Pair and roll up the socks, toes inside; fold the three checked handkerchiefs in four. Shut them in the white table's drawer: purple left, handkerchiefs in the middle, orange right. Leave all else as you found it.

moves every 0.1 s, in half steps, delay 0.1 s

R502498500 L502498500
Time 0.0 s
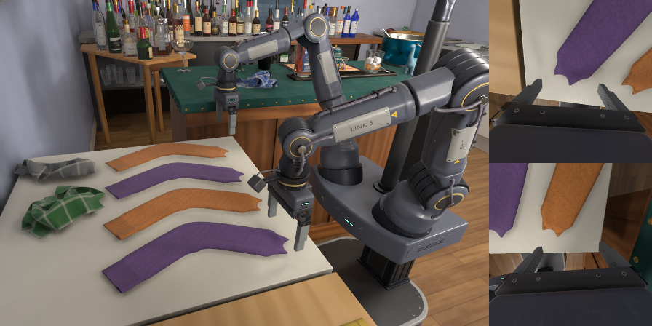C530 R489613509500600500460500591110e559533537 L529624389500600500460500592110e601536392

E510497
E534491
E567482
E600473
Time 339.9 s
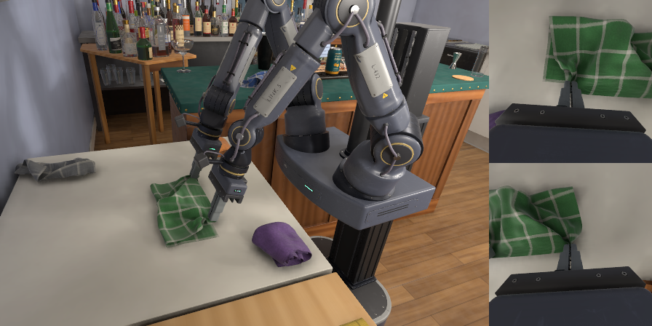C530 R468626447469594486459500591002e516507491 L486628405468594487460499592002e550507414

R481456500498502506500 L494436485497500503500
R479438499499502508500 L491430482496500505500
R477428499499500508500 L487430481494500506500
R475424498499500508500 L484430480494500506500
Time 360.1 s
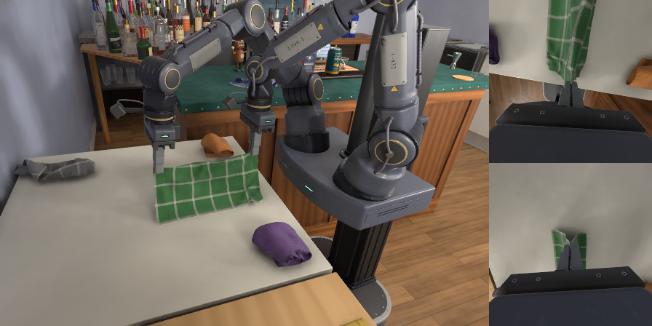C530 R452601418491600496457500590002e503521481 L511601446497600499457500590002e570498417

R494452538501502496500 L496454537
R491460546501502496500 L494462542501502498500
R491470552501502496500 L492470548501502498500
R488482553503502497500 L490482547501502498500
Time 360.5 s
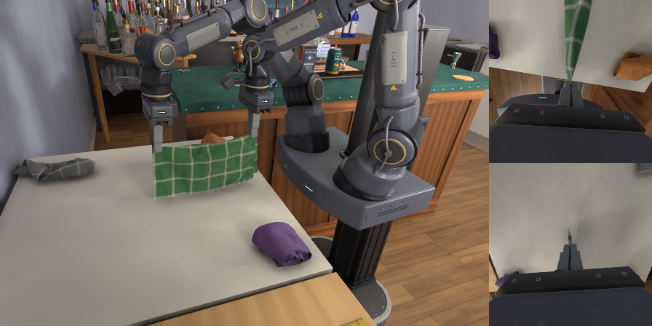C530 R450593427494600497458500591002e503517488 L510593455498600499458500591002e570498419

R489490551503502499500 L489490545501502498500
R491494539501502498500 L492496535501502498500
R493496527501502498500 L496498524503502499500
R498498512 L498498512
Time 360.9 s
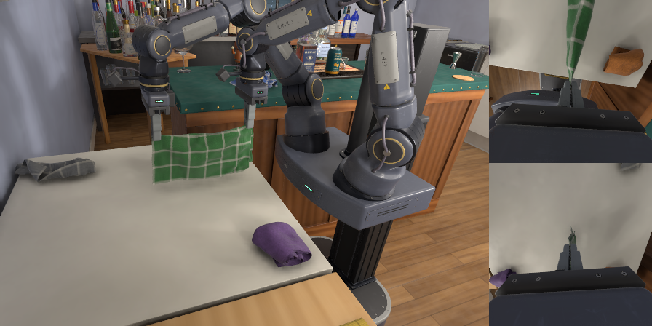C530 R447591436496600498459500591002e503515493 L508591463500600500460500591002e566499423

hold
hold
hold
hold
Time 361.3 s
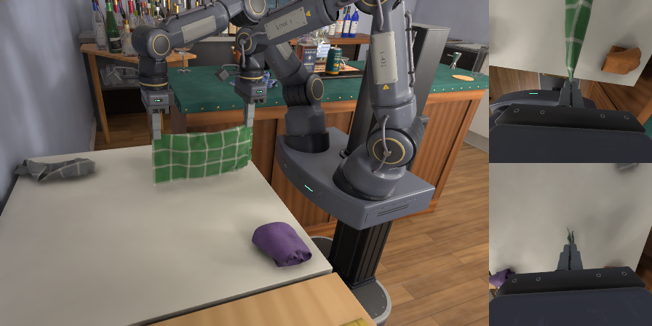C530 R447591437496600498460500591002e503515493 L507591463500600500460500591002e566499424

hold
hold
hold
hold
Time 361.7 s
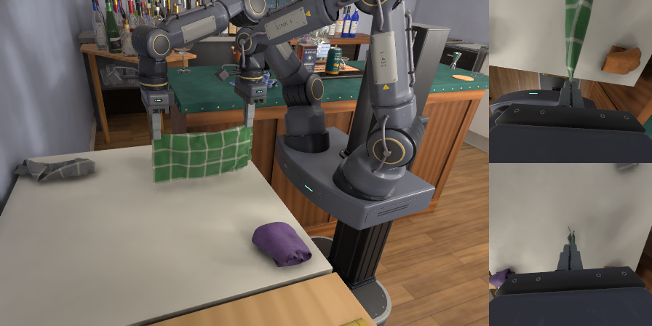C530 R447591437496600498460500591002e503515493 L507591463500600500460500591002e566499424

hold
hold
hold
hold
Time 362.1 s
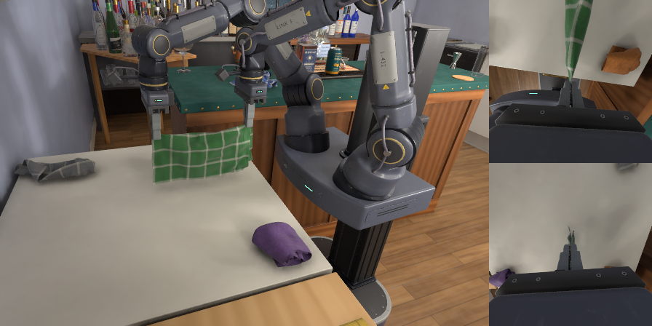C530 R447591437496600498460500591002e503515493 L507591463500600500460500591002e566499424

R503508497501500503500 L505510497
R504520493503500503500 L506520494503500503500
R508530488504500506500 L506528487505500504500
R510534484506502506500 L508534482508500503500
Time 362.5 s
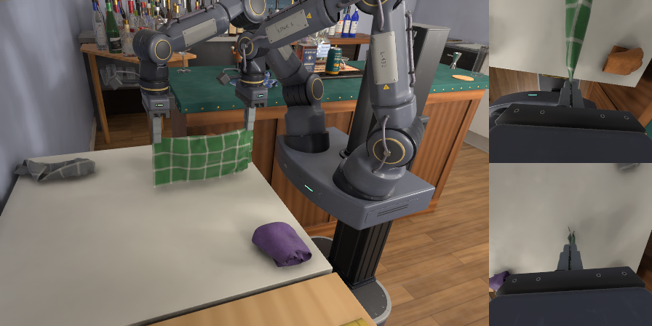C530 R448595435493600500460497591002e503516491 L508595462499600502460497591002e566499423

R511536479508502507500 L512538477511500504500
R513536475510500508500 L513536475513500506500
R517534470510500508500 L516532472511500506500
R517530470510502508500 L517530470511500506500
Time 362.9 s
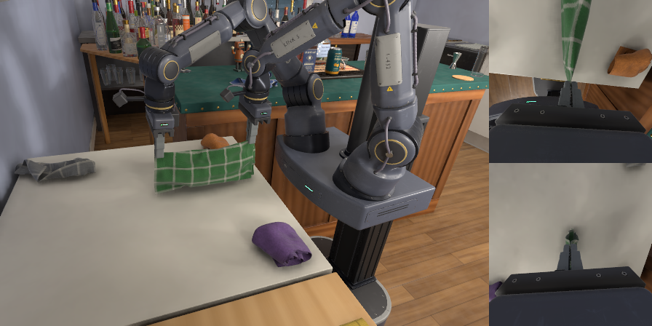C530 R450603430488599507461489591002e504519483 L510603456495599511460489591002e567499417

R515528469509502510500 L515530469511500506500
R517530468509500510500 L517530468511500506500
R515530469510500508500 L517530468511500506500
R515530469510502508500 L515530469511500506500
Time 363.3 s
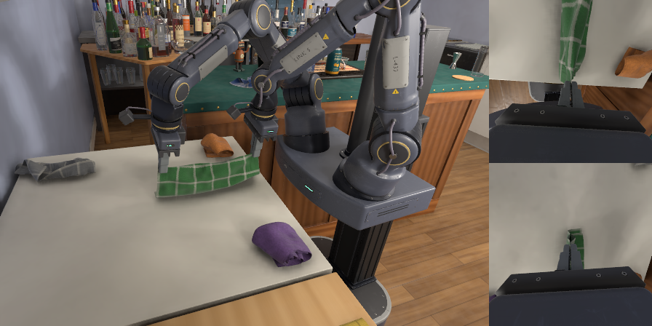C530 R453610423482597515462480590002e506523473 L514610449491598519460479589002e569499411

R517530470510502508500 L514530471511500504500
R517530470510502508500 L517530470511500504500
R514530471510502508500 L515530469511500506500
R517530470510502508500 L515530469511500506500
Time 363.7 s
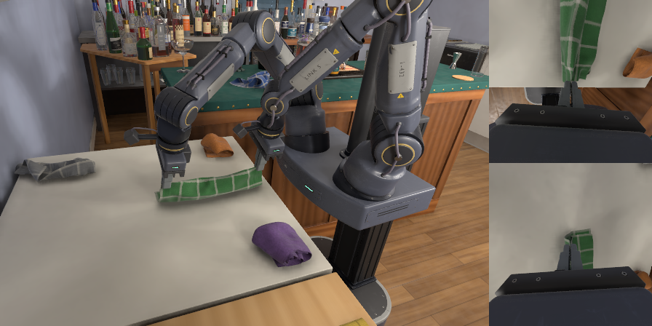C530 R456617416477595522465471589002e509529463 L516617442488595527461470587002e568501403

R516530472510500508500 L514530471511500506500
R514528471508500507500 L515530473511500506500
R513528473507502504500 L515528473508500503500
R513526475507502504500 L513526473506500502500
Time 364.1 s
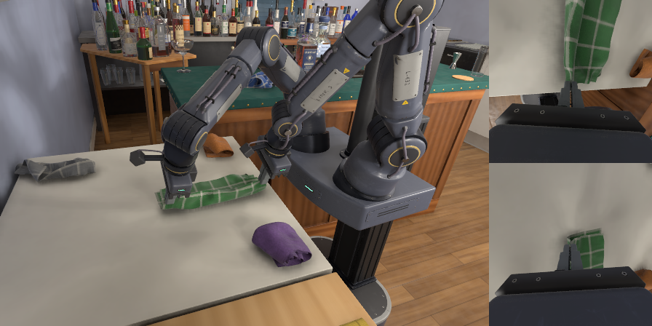C530 R459623410474592528467464587002e511535456 L519623437485593534462463585002e567503396

R512526477505500504500 L512526477506500502500
R512524477506500502500 L512526477506500502500
R510518482506500502500 L510518482506500502500
R508512488 L506512487
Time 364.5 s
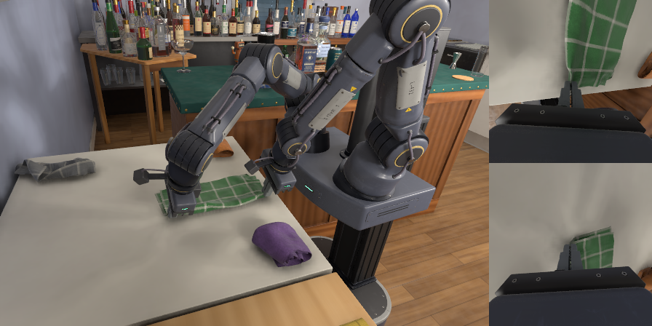C530 R461628405472590533468459586002e513544450 L521628431484591538463459583002e565507388

R504506495 L504506495501500503500
hold
hold
hold
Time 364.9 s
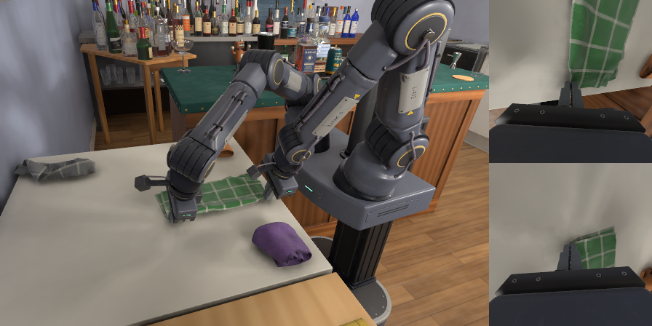C530 R462630403472590533468458585002e514547448 L522630430482591539463458583002e565509384

hold
hold
hold
R501498504
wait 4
R501498503500502500516 L501500503500500500516
hold
